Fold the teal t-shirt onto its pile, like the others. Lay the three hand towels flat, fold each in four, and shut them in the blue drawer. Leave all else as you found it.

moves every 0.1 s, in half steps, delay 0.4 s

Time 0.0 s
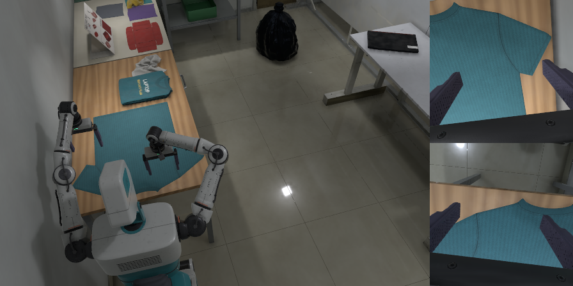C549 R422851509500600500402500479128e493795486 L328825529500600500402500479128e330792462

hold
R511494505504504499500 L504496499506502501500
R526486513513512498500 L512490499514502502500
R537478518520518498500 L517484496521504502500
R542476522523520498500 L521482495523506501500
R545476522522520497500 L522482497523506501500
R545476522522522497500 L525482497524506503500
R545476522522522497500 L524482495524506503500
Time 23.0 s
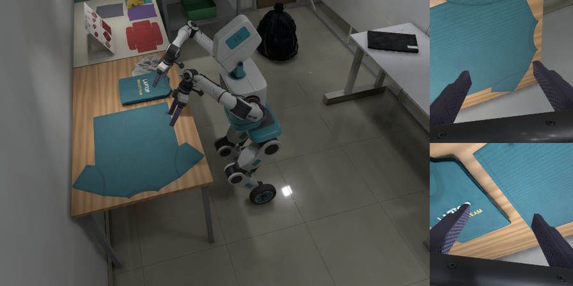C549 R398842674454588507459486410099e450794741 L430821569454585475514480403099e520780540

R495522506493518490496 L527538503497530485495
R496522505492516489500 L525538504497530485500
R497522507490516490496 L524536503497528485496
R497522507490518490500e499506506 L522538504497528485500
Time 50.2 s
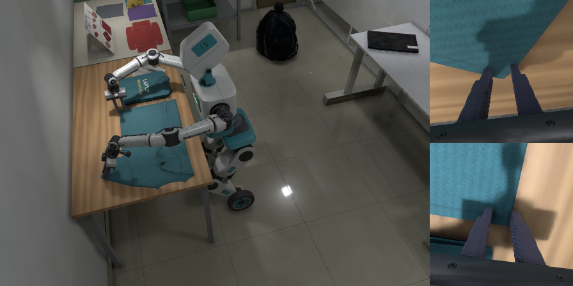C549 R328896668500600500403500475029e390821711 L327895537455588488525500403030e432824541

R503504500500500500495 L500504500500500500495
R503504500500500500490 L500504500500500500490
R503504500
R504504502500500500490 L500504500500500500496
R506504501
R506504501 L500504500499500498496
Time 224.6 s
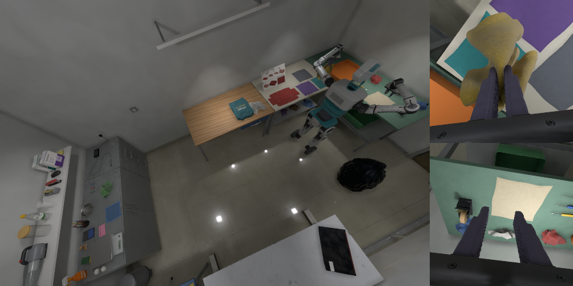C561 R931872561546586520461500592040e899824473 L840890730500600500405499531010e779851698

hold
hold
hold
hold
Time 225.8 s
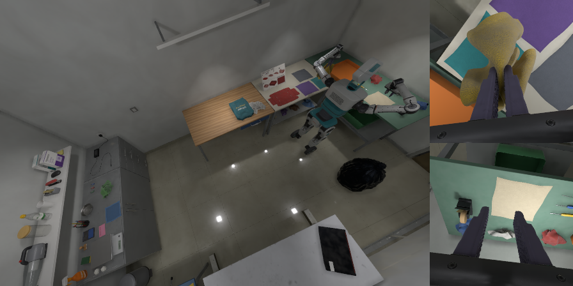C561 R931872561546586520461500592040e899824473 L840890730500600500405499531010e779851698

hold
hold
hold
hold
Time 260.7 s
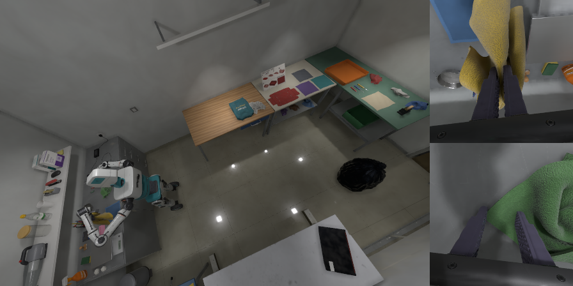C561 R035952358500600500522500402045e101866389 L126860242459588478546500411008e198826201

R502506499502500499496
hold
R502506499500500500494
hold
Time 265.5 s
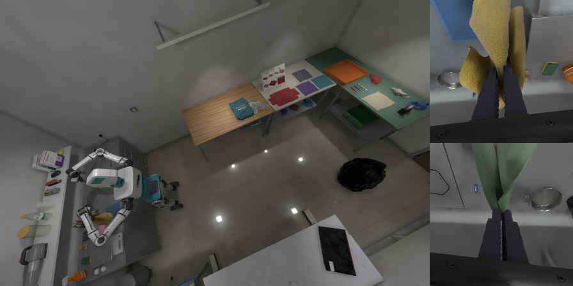C561 R050852338454588487525499403004e117818407 L126860242459588478546500411008e198826201

R513428495496498518500
R514426497494498519500
R514426497494498519500
R515426499496500518500e527476504
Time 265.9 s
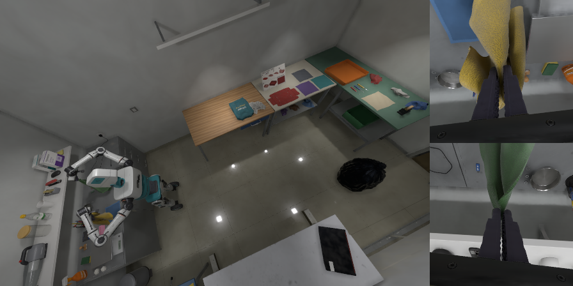C561 R053836337443580484525499403004e122813409 L126860242459588478546500411008e198826201

R515426499497500520500
R515426499497498520500
R516428501496498518500
R514432502495500516500
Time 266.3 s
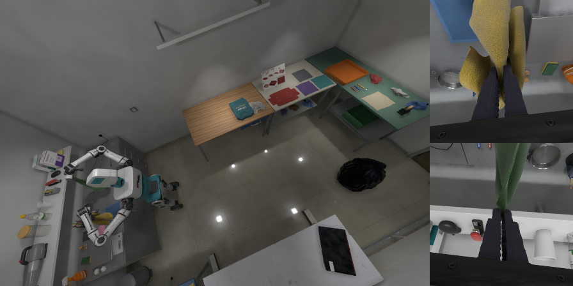C561 R056820336432571481527499404004e126809410 L126860242459588478546500411008e198826201

R510458502497500511500
hold
hold
hold
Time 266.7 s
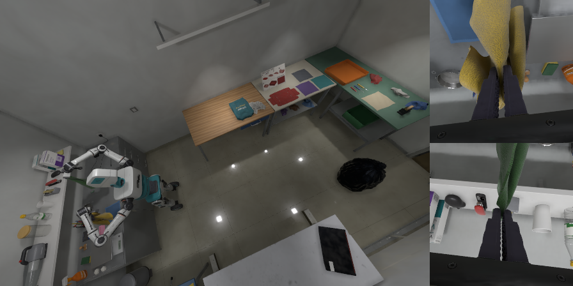C561 R060804336423560478527500404004e131804411 L126860242459588478546500411008e198826201

hold
hold
hold
hold
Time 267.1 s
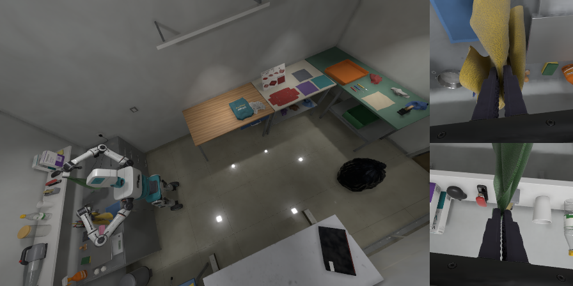C561 R060800336421558478527500404004e133803411 L126860242459588478546500411008e198826201

hold
B498500500
B495500500
B491500500
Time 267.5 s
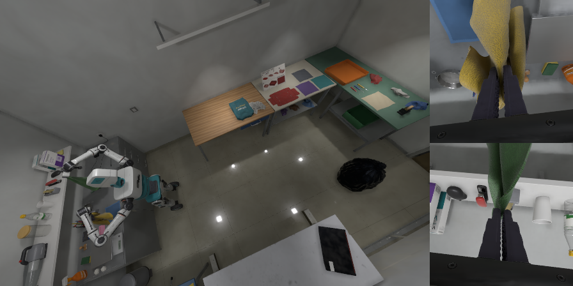C561 R061801336421558478527500404004e133803411 L126860242459588478546500411008e198826201

B487500500
B483500500
B479500500
B475500500
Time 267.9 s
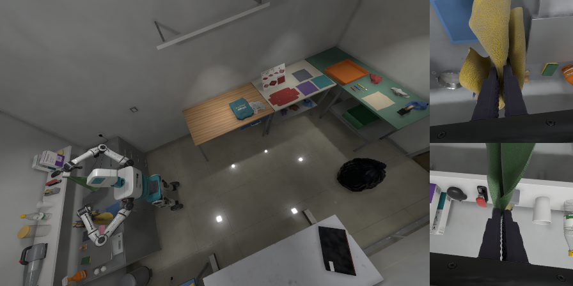C561 R062801337422558478527500404004e133803411 L127860242459588478546500411008e199826202

B472500500
B468500500
B465500500
B461500500
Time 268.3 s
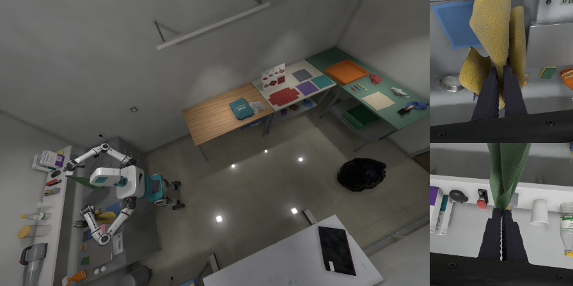C561 R069801339422558478527500404004e140803413 L135860245459589478546500411008e206826204

B458500501
B455500501
B452500500
B449500500
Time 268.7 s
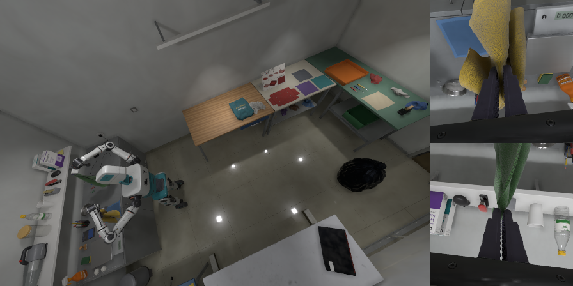C561 R083801343421558478527500404004e153803417 L149860249459588478546500411008e219826208

B446500500
B443500500
B441500500
B438500500
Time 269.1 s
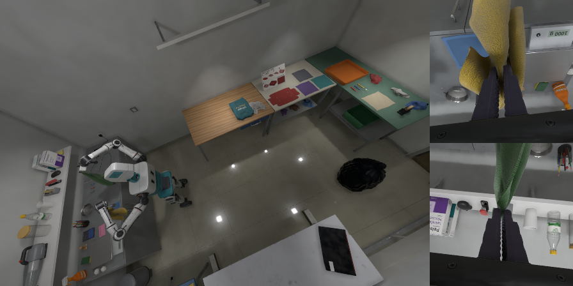C561 R103801349422558478527500404004e172803423 L169860255459588478546500411008e238826213

B436500500
B434500500
B433500501
B431500501
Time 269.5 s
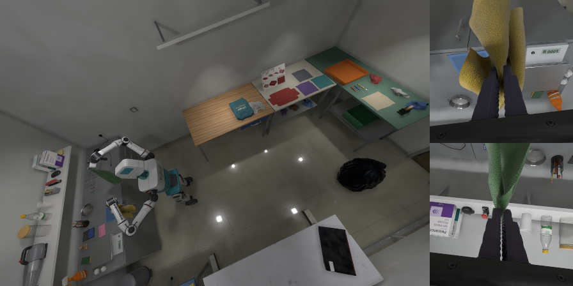C561 R127801356421558478527500404004e196803430 L193860262459588478546500411008e262826221

B430500500
B428500500
B427500500
B426500500
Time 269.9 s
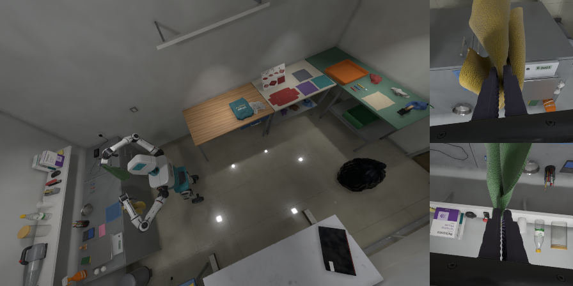C561 R155801365422558478528500404004e224803438 L221860271459588478546500411008e290826229

B426500500
B425500501
B425500501
B425500500
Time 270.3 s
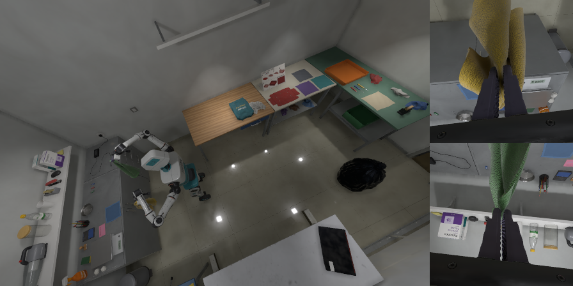C561 R186801374422558478528500404004e254803448 L252860280459588478546500411008e320826238

B425500500
B425500500
B426500500
B427500500
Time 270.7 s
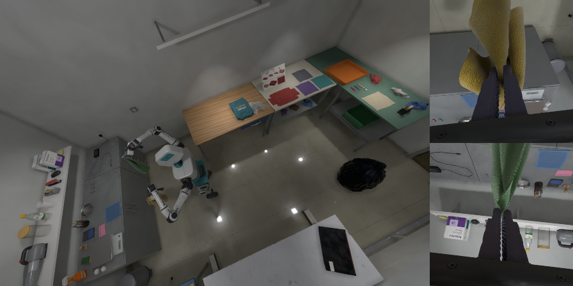C561 R218801383422558477528500404004e285803457 L284860290459588478546500411008e352826248

B428500501
B429500501
B430500500
B432500500
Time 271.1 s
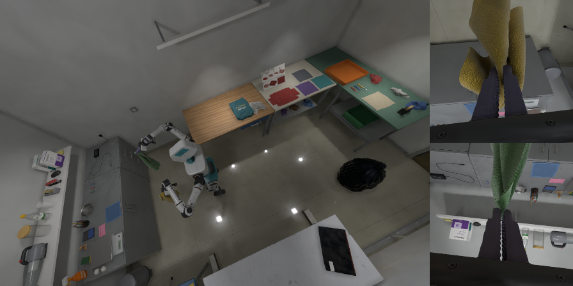C561 R253801394422558477528500404004e325803469 L319860300459588478546500411008e391826260

B434500500
B436500500
B438500500
B440500500
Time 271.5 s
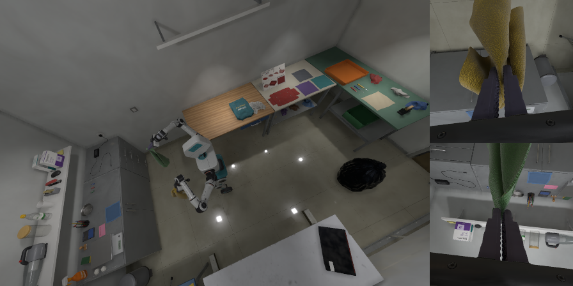C561 R279801402422558477528500404004e347803476 L345860308459588478546500411008e414826267

B442500500
B445500501
B448500501
B451500500
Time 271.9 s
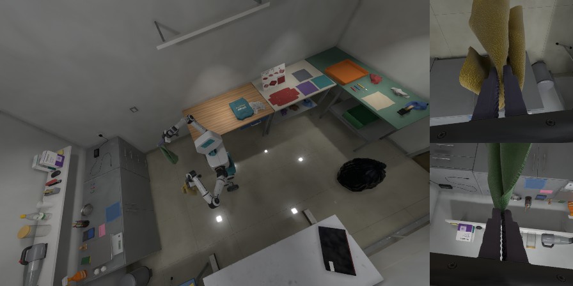C561 R306801411422558477528500404004e374803485 L372860317459588478546500411008e441826275

B454500500
B457500500
B460500500
B463500500
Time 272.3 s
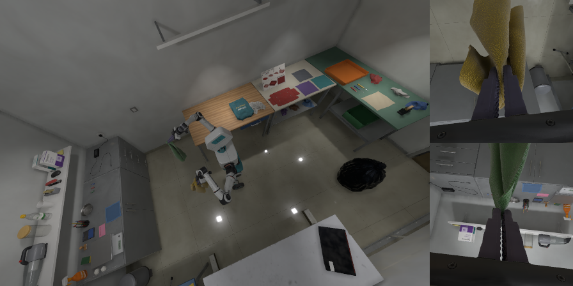C561 R331801418422558477528500404004e403803493 L398860324459588478547500412008e470826284

B467500500
B471500500
B474500500
B478500500
